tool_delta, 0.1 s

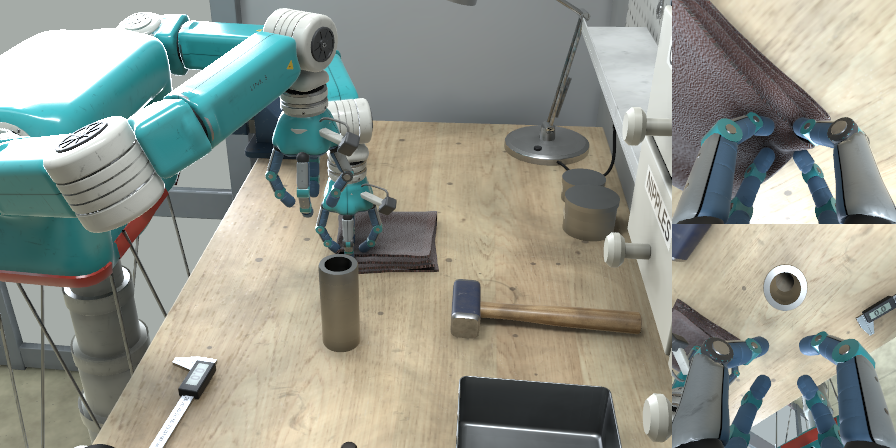R -52 492 926, 0 100 0, -99 0 11, 41, tips 0 -27 123, 27 0 123, 0 27 123, -27 0 123. L -3 668 1089, 0 100 0, -5 0 -100, 28, tips 0 20 123, 21 0 123, 0 -21 123, -21 0 123. Camera 696, -2 50 87, 100 4 0

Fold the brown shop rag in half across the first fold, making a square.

R500500500t500499500i500500500m500500500r500500500 L501498500500500500486t500493500i493500500m500508500r509500500
